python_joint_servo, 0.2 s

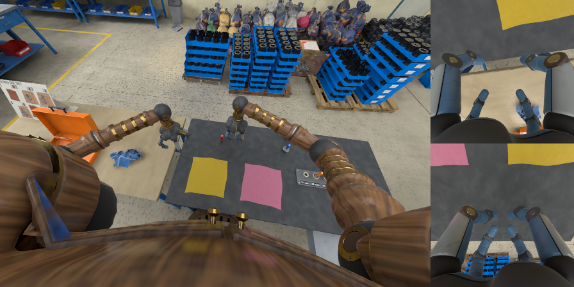R joints 29 55 -89 92 55 -92 18, 646 -36 939, -1 0 -100, 72 69 -1, 35, tips 0 -28 178, 27 0 179, 0 28 179, -28 0 179. L joints 75 62 -108 116 56 -88 82, 534 330 948, 0 0 -100, -82 -58 0, 110, tips 0 65 179, 65 0 179, 0 -65 179, -65 0 179. Torso joints 516. Base. Camera 104 12 1744, 50 7 -86, 15 -99 0
right.servo_j([0.513, 0.952, -1.555, 1.605, 0.958, -1.610, 0.310])
right.gripper.move(0.035)
right.move_thumb(0.000, -0.028, 0.178)
right.move_index(0.027, 0.000, 0.179)
right.move_middle(0.000, 0.028, 0.179)
right.move_ring(-0.028, 0.000, 0.179)
left.servo_j([1.301, 1.076, -1.886, 2.028, 0.984, -1.536, 1.430])
left.gripper.move(0.110)
left.move_thumb(0.000, 0.065, 0.179)
left.move_index(0.065, 0.000, 0.179)
left.move_middle(0.000, -0.065, 0.179)
left.move_ring(-0.065, 0.000, 0.179)
torso.move(0.516)
base.move(0.000, 0.000, 0.000)

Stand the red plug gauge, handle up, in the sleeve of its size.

right.servo_j([0.387, 0.965, -1.509, 1.508, 0.961, -1.579, 0.330])
right.move_thumb(0.000, -0.027, 0.179)
right.move_middle(0.000, 0.027, 0.179)
right.move_ring(-0.028, 0.000, 0.178)
left.move_index(0.064, 0.000, 0.179)
left.move_middle(0.000, -0.064, 0.179)
left.move_ring(-0.064, 0.000, 0.179)
